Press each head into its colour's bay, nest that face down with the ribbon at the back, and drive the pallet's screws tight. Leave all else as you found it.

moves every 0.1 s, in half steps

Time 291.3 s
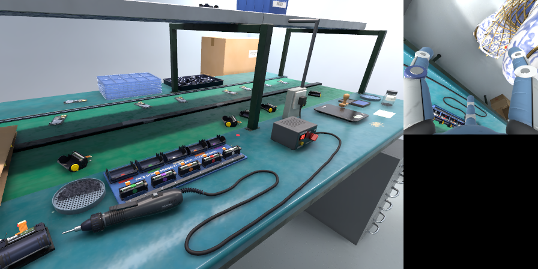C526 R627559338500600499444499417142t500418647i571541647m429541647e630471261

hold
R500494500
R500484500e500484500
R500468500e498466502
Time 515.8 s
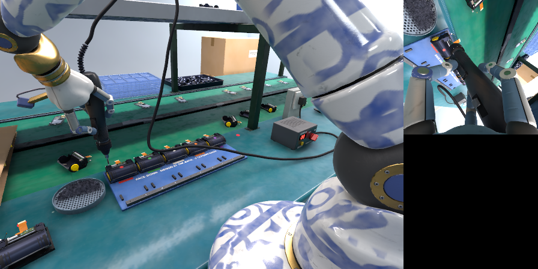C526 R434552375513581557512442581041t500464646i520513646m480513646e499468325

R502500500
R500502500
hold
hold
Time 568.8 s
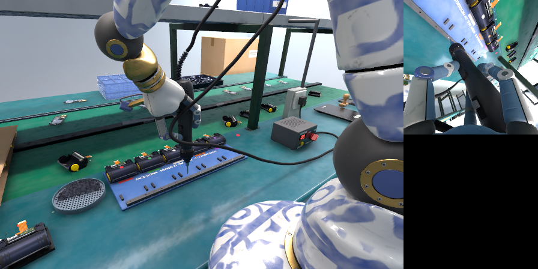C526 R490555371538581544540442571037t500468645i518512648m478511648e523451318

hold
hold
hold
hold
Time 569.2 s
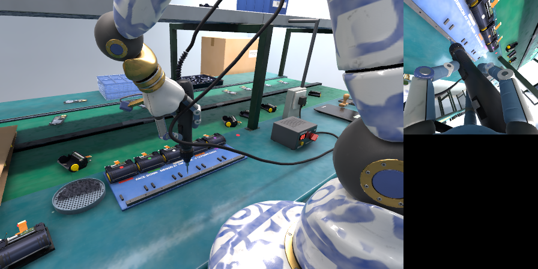C526 R489554371538581544540442571037t500468645i518512648m478511648e523451318

hold
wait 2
R500500498
R500504498
R500506498
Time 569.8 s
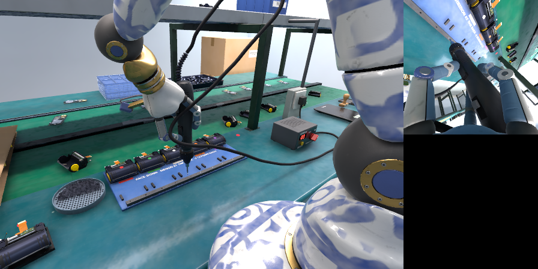C526 R489555371538581544540442571037t500468645i518512648m478511648e523452318

R500508500
R500508500
R500506498
hold
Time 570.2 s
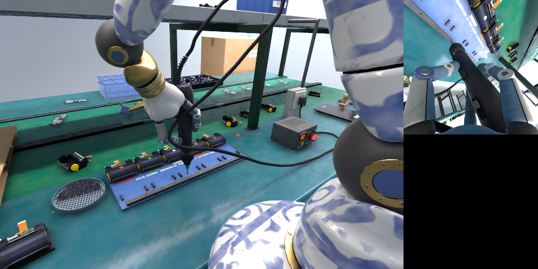C526 R489557371538581544540442571037t500468645i518513648m478511648e522452319

hold
hold
hold
hold
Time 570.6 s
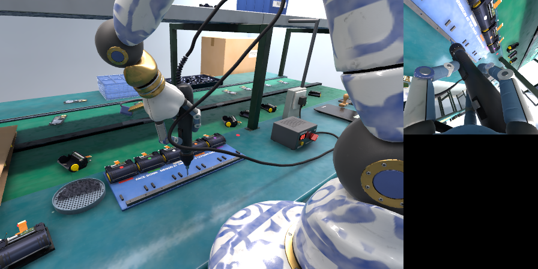C526 R489557371538581544540442571037t500468645i518513648m478511648e522452319

R498484504
R491468511
R474456530502500498500
R457456551504500496500
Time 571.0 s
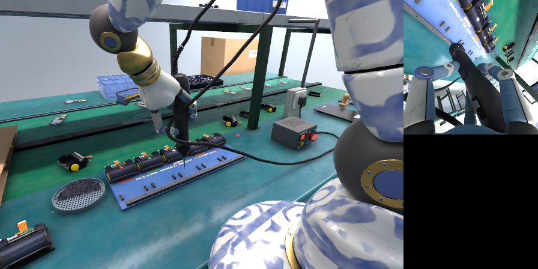C526 R486551375538581545540442571037t500468645i518512648m478511648e522452319

R446464566
R443472572502500498500
R443484574
R445494572502498498500
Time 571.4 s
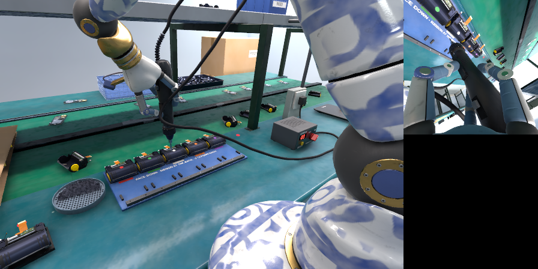C526 R474547390540580545539441571037t500468645i518512648m478511648e514458326

R452502563
R461506551
R476508534
R485510519
